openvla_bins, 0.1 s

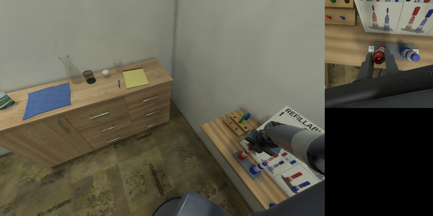R 433 183 625, 23 44 86, 71 53 -46, 24. Base. Camera 732, 0 -66 -75

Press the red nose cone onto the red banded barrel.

128 130 130 128 128 128 2 128 128 128
